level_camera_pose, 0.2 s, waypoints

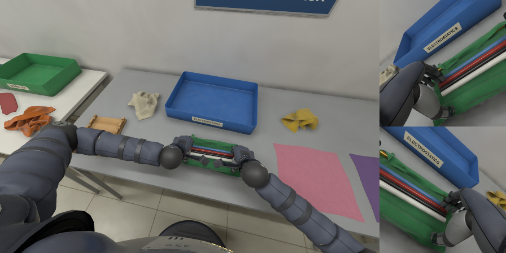R 185 608 285, -3 99 11, 21 -10 97, 60, tips 15 9 124, 21 85 126, 4 83 126, -12 85 122, -27 83 109. L -7 609 327, 7 99 8, -22 9 -97, 58, tips 15 -10 125, 21 -82 125, 4 -83 125, -13 -82 122, -27 -84 109. Base. Head 10 52. Camera 642, 0 79 61, 100 0 0
R546652321497599511521490597060t500500500i500500500m500500500r500500500l500500500 L498652332507599508478509403058t500500500i500500500m500500500r500500500l500500500 B500500500 E500500

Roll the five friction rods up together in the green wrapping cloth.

R546652321497599511521490597049t500507500i500493500m500495500r500495500l500495500 L498652331507599508478509403048t500493500i500505500m500505500r500505500l500505500
